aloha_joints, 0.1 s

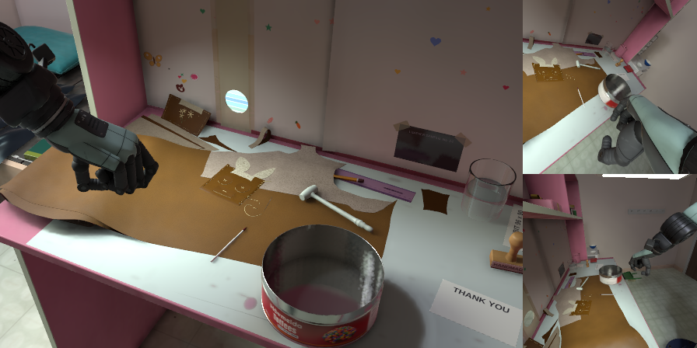R joints -86 21 1 102 -47 45 89, 143 520 196, 0 0 -100, 88 47 0, 17, tips 17 23 107, 17 68 108, 6 43 74, -10 40 66, -22 39 60. Camera 566 71 675, -33 72 -61, 91 42 0
[-1.494, 0.375, 0.015, 1.786, -0.818, 0.793, 1.553, 0.18, 0.017, 0.023, 0.107, 0.017, 0.068, 0.108, 0.006, 0.043, 0.074, -0.010, 0.040, 0.066, -0.022, 0.039, 0.060]

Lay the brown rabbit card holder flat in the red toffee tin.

[-1.437, 0.504, 0.034, 1.721, -0.872, 0.603, 1.433, 0.17, 0.017, 0.024, 0.107, 0.017, 0.067, 0.108, 0.006, 0.043, 0.074, -0.010, 0.040, 0.066, -0.021, 0.039, 0.060]
